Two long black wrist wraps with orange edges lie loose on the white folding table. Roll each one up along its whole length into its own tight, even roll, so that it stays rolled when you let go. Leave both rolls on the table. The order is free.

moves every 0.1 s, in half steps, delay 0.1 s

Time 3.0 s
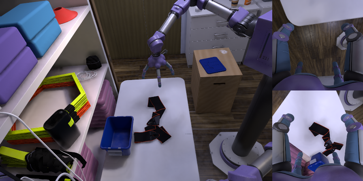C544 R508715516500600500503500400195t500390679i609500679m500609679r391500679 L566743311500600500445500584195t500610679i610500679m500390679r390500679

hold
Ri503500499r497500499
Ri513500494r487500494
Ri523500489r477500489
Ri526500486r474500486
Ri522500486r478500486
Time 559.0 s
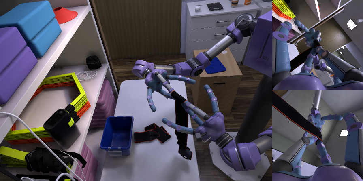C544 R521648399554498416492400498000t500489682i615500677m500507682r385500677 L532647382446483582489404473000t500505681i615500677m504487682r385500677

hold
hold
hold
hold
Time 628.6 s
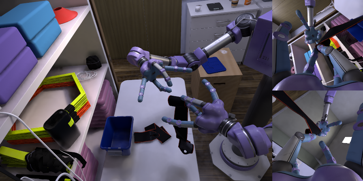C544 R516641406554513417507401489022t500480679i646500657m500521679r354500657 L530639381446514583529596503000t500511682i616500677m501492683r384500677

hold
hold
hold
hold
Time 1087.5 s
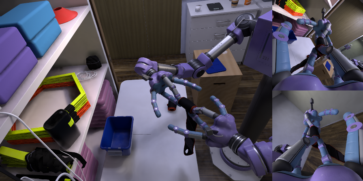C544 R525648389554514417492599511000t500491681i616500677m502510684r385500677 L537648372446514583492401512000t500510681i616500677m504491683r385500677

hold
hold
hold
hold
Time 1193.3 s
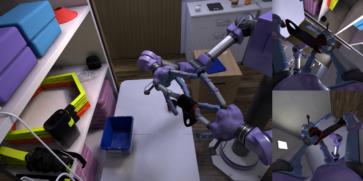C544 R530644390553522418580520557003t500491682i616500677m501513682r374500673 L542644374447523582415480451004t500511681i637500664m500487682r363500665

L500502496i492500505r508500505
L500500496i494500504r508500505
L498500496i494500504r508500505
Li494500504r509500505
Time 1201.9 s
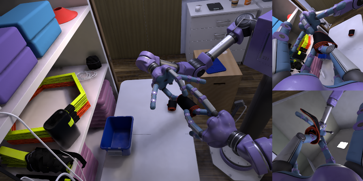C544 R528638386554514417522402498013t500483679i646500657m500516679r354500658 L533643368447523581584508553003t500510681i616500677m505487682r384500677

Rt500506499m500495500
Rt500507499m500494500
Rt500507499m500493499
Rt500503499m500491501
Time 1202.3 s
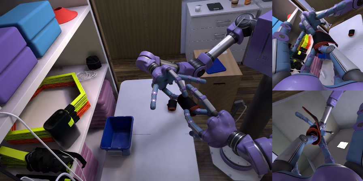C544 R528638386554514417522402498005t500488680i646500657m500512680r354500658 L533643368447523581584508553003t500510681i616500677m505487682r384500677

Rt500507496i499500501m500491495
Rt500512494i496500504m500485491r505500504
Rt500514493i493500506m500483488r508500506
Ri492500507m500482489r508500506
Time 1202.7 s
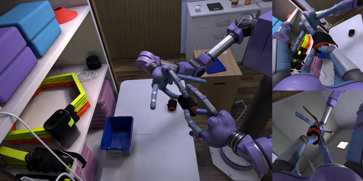C544 R528638386554514417522402498004t500489681i645500658m500512683r355500658 L533643368447523581584508553003t500510681i616500677m505487682r384500677

R498500500i490500508r508500506
R498502502i492500506r508500506
R498504502r508500505
R498504502i496500503r508500505
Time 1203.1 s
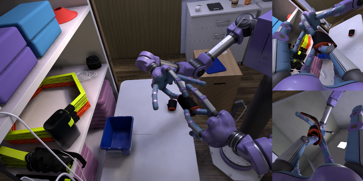C544 R528638386554514417522402498003t500491680i635500667m500513683r364500665 L533643368447523581584508553003t500510681i616500677m505487682r384500677

R498504502i497500502r508500505
R498504502r508500505
R498504502r508500504
Rr508500504
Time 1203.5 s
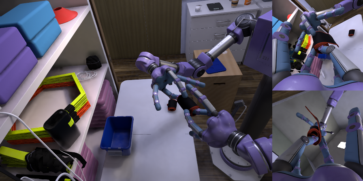C544 R528639387554514417522402498003t500491680i629500671m500513683r375500672 L533643368447523581584508553003t500510681i616500677m505487682r384500677

Rr507500503
hold
hold
Rr501500501
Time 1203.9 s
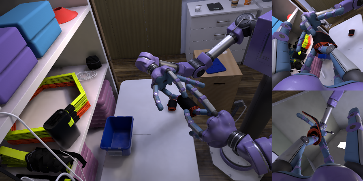C544 R528639387554514417522402498003t500490680i629500671m500513683r383500676 L533643368447523581584508553003t500510681i616500677m505487682r384500677

hold
hold
hold
hold
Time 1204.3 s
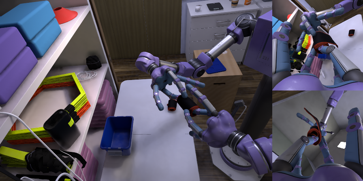C544 R528639387554514417522402498003t500490680i629500671m500513683r384500677 L533643368447523581584508553003t500510681i616500677m505487682r384500677

hold
hold
hold
hold
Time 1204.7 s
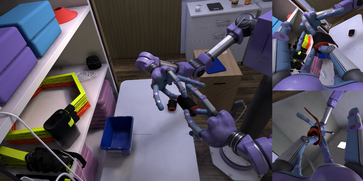C544 R528639387554514417522402498003t500490680i629500671m500513683r384500677 L533643368447523581584508553003t500510681i616500677m505487682r384500677

hold
hold
hold
hold
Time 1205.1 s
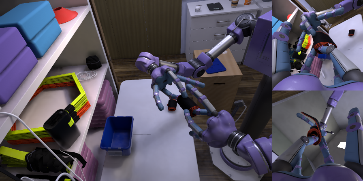C544 R528639387554514417522402498003t500490680i629500671m500513683r384500677 L533643368447523581584508553003t500510681i616500677m505487682r384500677

hold
hold
hold
hold
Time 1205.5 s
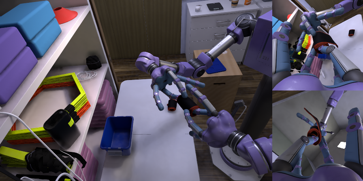C544 R528639387554514417522402498003t500490680i629500671m500513683r384500677 L533643368447523581584508553003t500510681i616500677m505487682r384500677

hold
hold
hold
hold
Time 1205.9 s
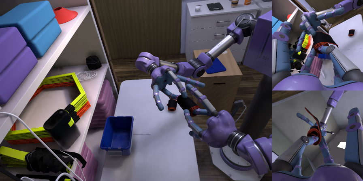C544 R528639387554514417522402498003t500490680i629500671m500513683r384500677 L533643368447523581584508553003t500510681i616500677m505487682r384500677

hold
hold
hold
hold
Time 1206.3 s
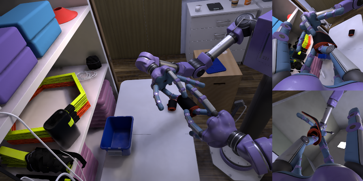C544 R528639387554514417522402498003t500490680i629500671m500513683r384500677 L533643368447523581584508553003t500510681i616500677m505487682r384500677

hold
hold
hold
hold
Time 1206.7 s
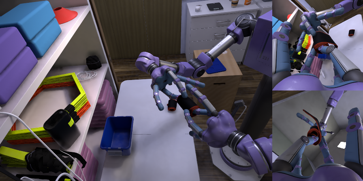C544 R528639387554514417522402498003t500490680i629500671m500513683r384500677 L533643368447523581584508553003t500510681i616500677m505487682r384500677

hold
hold
hold
hold
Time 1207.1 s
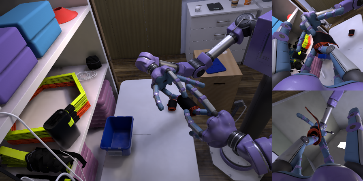C544 R528639387554514417522402498003t500490680i629500671m500513683r384500677 L533643368447523581584508553003t500510681i616500677m505487682r384500677

hold
hold
hold
hold
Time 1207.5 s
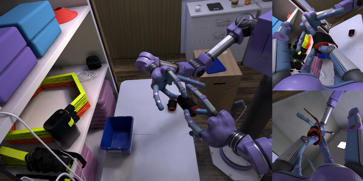C544 R528639387554514417522402498003t500490680i629500671m500513683r384500677 L533643368447523581584508553003t500510681i616500677m505487682r384500677

hold
hold
hold
hold
hold
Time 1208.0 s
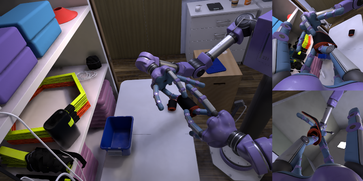C544 R528639387554514417522402498003t500490680i629500671m500513683r384500677 L533643368447523581584508553003t500510681i616500677m505487682r384500677

hold
hold
hold
hold
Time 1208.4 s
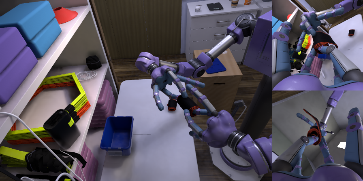C544 R528639387554514417522402498003t500490680i629500671m500513683r384500677 L533643368447523581584508553003t500510681i616500677m505487682r384500677

hold
hold
hold
hold
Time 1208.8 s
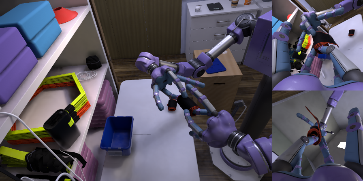C544 R528639387554514417522402498003t500490680i629500671m500513683r384500677 L533643368447523581584508553003t500510681i616500677m505487682r384500677

hold
Lt500491494i503500499m495515491r497500499
L500498498t500499496i514500492m495506494r486500492
Lt500510500i517500491m495495497r476500485
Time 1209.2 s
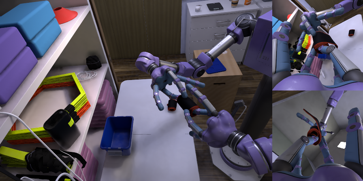C544 R528639387554514417522402498003t500490680i629500671m500513683r384500677 L533643368447523581584508553003t500511680i617500677m505487681r383500676

L502498498t500512500i526500483m495491498r478500486
L506496494t500510499i518500487m497489499r485500489
L509496487t500505499i511500491m499492500r491500493
L512496479t500501499i505500496m500497500r494500495
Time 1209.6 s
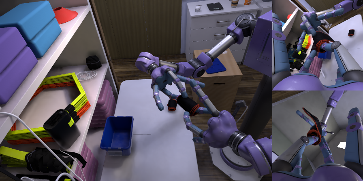C544 R528639387554514417522402498003t500491680i629500671m500513683r384500677 L534643367447523581584508553021t500522679i641500662m500481678r360500662

L514498471t500499500m500500501
L521500462
R500504500 L530504451
R500518500 L545504432
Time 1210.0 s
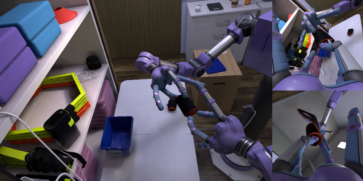C544 R528639387554514417522402498003t500491680i629500671m500513683r384500677 L538642360447523581584508553024t500522679i646500658m500478679r354500658

R498534500 L556500415
R494556500500502502500 L563500403
R488574503500504504500 L561500407
R482582505502506504500 L539500441
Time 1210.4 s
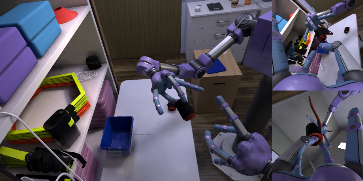C544 R527648387553515416523403497003t500491680i629500671m500513683r384500677 L550643342446523581584508553024t500522679i646500657m500478679r354500658

R477582508502506506500 L514498479
R473580510503508508500
R471580508505510508500
R468582507507512508500
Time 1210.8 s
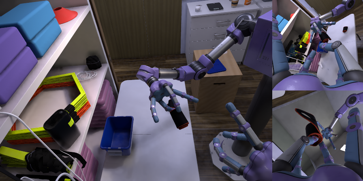C544 R522666389548518414527404494003t500491680i629500671m500513683r384500677 L553642337447523581584508553024t500522679i646500657m500478679r354500658

R465580509507512509500
R463580511505512512500
R463580511505512512500
R463582511507512509500
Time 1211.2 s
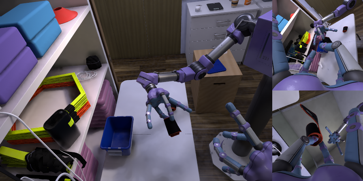C544 R514683391539525411533406488003t500491680i629500671m500513683r384500677 L553642337447523581584508553024t500522679i646500657m500478679r354500658

R463578509507512509500
R465580509507512508500
R467580509507512508500
R468580507507510508500
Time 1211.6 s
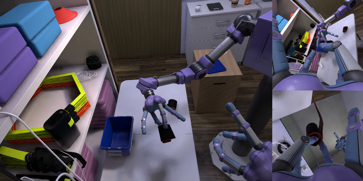C544 R506701393530531410537409482003t500491680i629500671m500513683r384500677 L553642337447523581584508553024t500522679i646500657m500478679r354500658

R472580506507510508500
R478580506506508506500
R482580505504506504500
R486582503504506504500
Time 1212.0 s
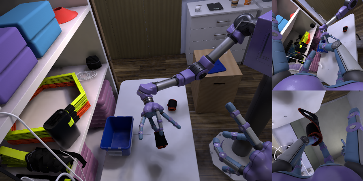C544 R500718394524536410540412476003t500491680i629500671m500513683r384500677 L553642337447523581584508553024t500522679i646500657m500478679r354500658

R492582501
R498582500
R500578500
R500564500
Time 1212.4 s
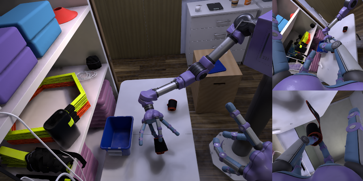C544 R498736394522537410541412474003t500491680i629500671m500513683r384500677 L553642337447523581584508553024t500522679i646500657m500478679r354500658

R500544500
R500524500
hold
hold
